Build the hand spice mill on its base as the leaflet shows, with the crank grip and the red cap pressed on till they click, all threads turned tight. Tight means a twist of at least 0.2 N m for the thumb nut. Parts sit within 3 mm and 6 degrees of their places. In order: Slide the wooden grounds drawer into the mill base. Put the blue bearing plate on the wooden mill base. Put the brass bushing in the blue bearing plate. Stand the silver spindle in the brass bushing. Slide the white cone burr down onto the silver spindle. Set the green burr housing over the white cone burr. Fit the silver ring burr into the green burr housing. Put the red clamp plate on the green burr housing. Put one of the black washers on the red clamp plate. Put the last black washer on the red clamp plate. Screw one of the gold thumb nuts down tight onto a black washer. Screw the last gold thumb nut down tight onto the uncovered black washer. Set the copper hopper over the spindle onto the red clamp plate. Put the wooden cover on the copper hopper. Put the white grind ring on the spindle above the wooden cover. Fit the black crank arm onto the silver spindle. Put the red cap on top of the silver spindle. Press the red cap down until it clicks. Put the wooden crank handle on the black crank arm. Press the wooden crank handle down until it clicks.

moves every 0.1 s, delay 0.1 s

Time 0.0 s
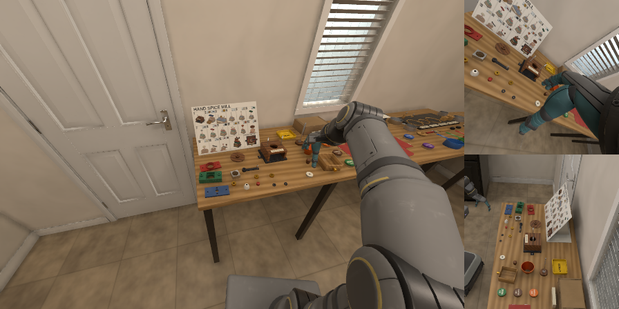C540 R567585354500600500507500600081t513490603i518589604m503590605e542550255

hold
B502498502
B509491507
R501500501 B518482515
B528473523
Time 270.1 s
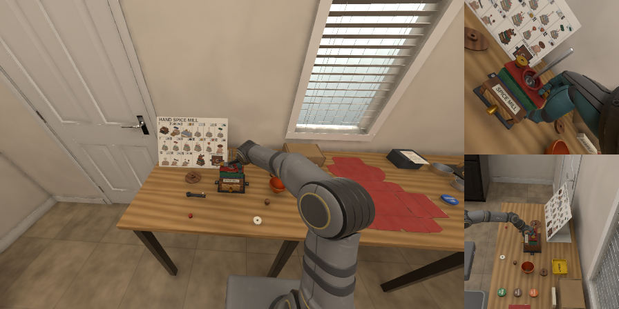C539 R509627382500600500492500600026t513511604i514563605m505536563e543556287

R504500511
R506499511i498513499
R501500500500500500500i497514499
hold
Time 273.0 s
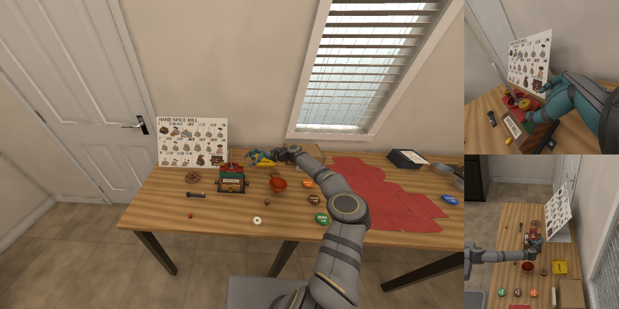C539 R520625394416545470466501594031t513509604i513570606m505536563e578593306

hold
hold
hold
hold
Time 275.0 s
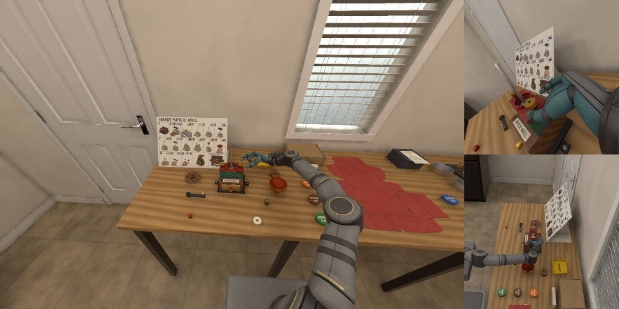C539 R516626392412534466464500593027t513512604i513567606m505536563e579600308

R491503495t500504500i500494500
R494502497t500504500i500493500
R496501498t500504500i500493500
Rt500504500i500493499
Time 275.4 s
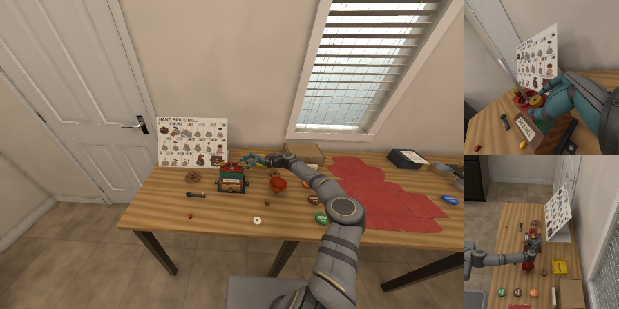C539 R513628391412534466464500593019t513516605i513560606m505536562e580599307

Rt500504500i500497499
R499500499500499500500t500504500
Rt500505500
Rt500505500i500499500
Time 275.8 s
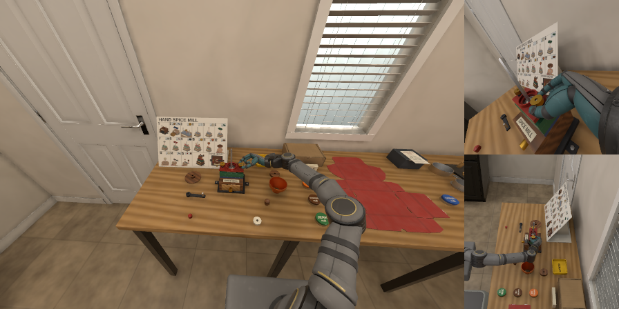C539 R513628390412534466464500593013t513521605i513557605m505536563e579599307

Rt500505500
Rt501515495i502484495m500500499
Rt503529487i505469486m500500497
Rt506539477i509460475
Ri508461476m500500497
R501499500500501500500t505539477i508460475m500500497
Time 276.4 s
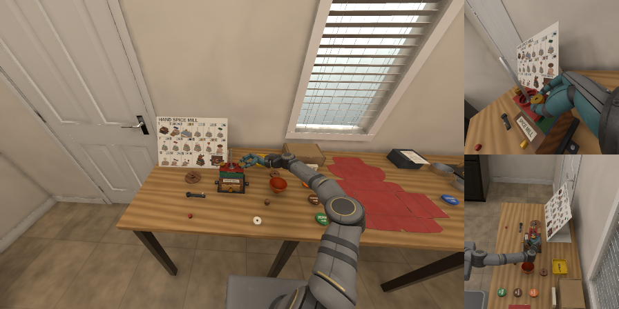C539 R512628390413534465463500593008t513526604i513555605m505536560e579599307

R501499500500505500500e509500493
R501499499500510500500m500500497e515496487
R501499498500517500500
R501499498500521500500
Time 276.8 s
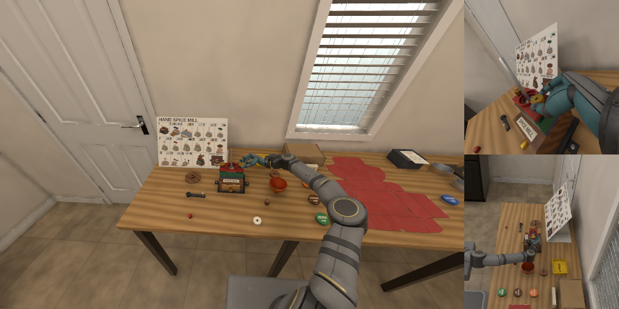C539 R512628390412534468466500594007t512526604i513556605m505536557e581599306

R501499497500525500500t506538477m500500498
R501499497500526500500
R501499497500527500500
R501500497500527500500t507538477m500501499
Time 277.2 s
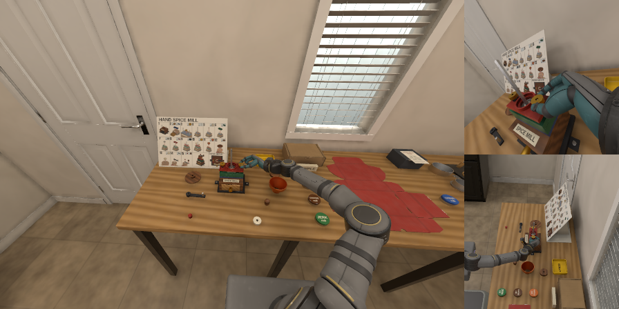C539 R512628390407534489489500599007t512526604i513556605m505536555e588595299

R501500497501527500500
R500500497501527500500
R500499497500527500500
R500499497500527500500
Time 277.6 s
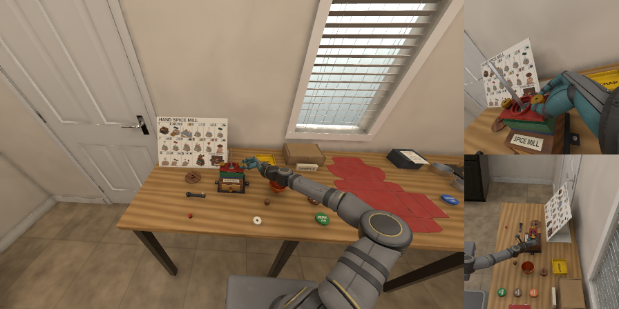C539 R512628390407534515516500599008t512526604i513556605m505537554e593595293

R500499497500527500500
R500499497500527500500
R500499497500527500500e497513509
R500499498500527500500
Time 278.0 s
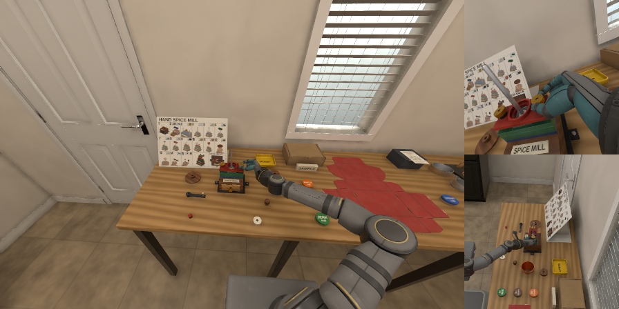C539 R512628389415534539542500591008t512527604i513556605m505537554e595598291

R500499498500527500500
R500499498501527500500
R500499498501525500500
R500500498501522500500
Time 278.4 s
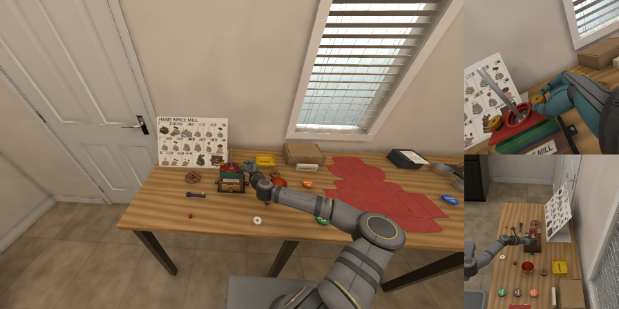C539 R512628389428534560565501576007t511527603i513556605m505537553e592601296

R501499499500517500500
R502500499500512500500t509536479m500501499
R502499500500508500500
R503499500
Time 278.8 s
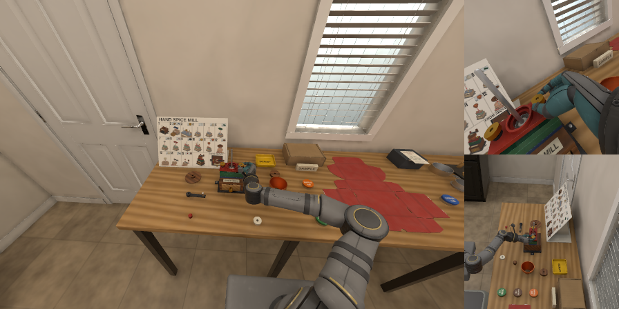C539 R512628389441534573578501563007t511528603i513557606m505538553e588601301

hold
hold
hold
R501499500500500500500
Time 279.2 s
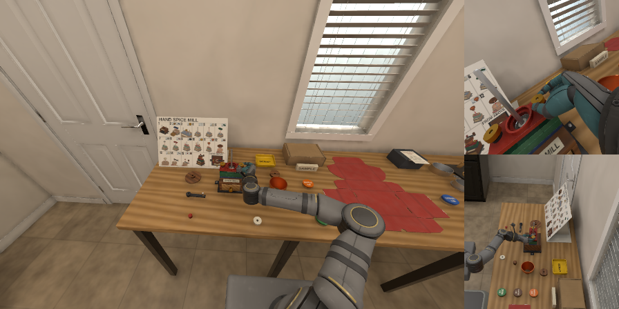C539 R512628389443534575579501561008t511527603i513557606m505538553e587601302

hold
hold
hold
R501499500500500500500
hold
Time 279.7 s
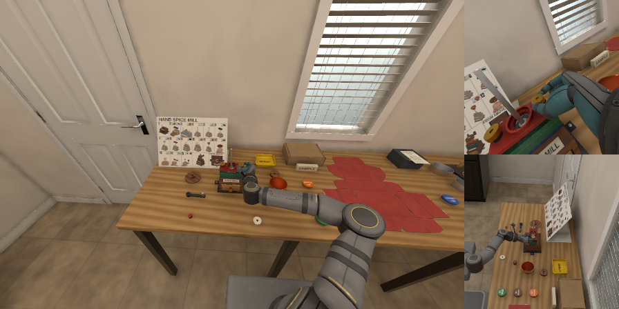C539 R511628389442534574579501562008t511528603i513557606m505538553e587601301

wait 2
Rt510535481i508460476
Rt505518493i503478492
Rt499500500i500501500
Rt500499500
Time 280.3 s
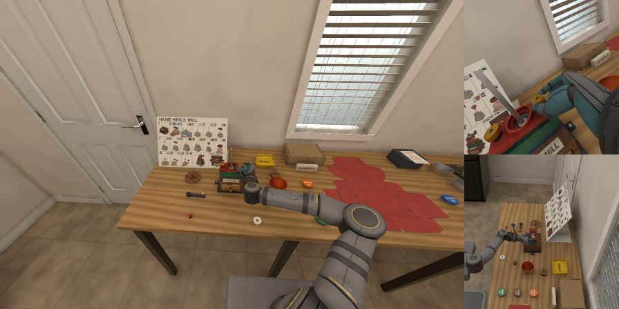C539 R511628389441534573578501562008t512527603i513557606m505538553e587601301

Rt500499500i500501500
R500500500t501499500i500501500
Rt501497500i500502500
Rt501489500i500508499m500499504
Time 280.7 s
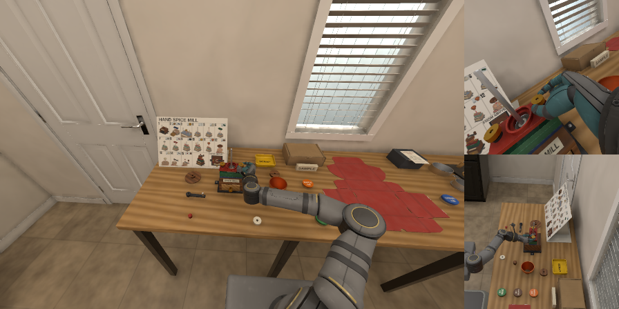C539 R511628389442534574579501562012t511525603i513560606m505538553e587600302

Rt502489501i500507499m500500505
Rt501493501i500503500m500500505
Ri500498500m500500505
Rm500499504
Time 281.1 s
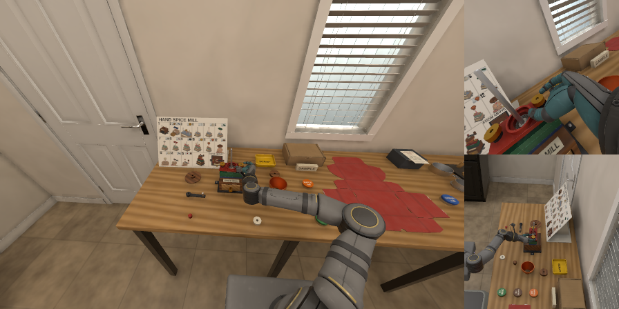C539 R511628389442534574579501561025t512515604i513567605m505538557e587600302

Rt501499500m500499504
hold
hold
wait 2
R501500500500502500500
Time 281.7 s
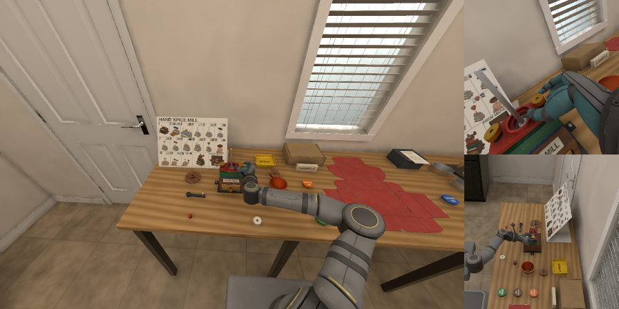C539 R511628389442534574579501561024t513514604i513564605m505537562e587600302

R501500500501502500500
hold
hold
R500500500500501500500
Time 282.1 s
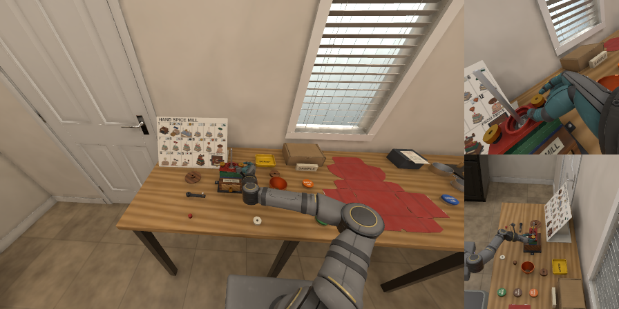C539 R512628389443534575580500560024t513514604i513564605m505537562e586601302

hold
hold
R502498500
R507494496499499499500
